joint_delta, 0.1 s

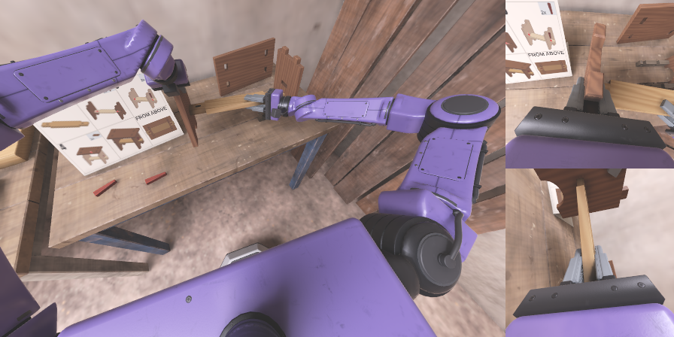R joints 111 61 49 101 -135 24 136, 628 -182 194, 64 75 -15, 24 -2 97, 22. L joints 120 21 72 84 61 77 42, 650 42 284, 64 -4 -77, -6 -100 0, 22. Torso joints 663. Base. Head -19 59. Camera 116 -22 603, 49 -17 -86, -32 -95 0

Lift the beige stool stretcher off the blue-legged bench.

R461485548509559466454478 L501502500503499500502478 B500500500
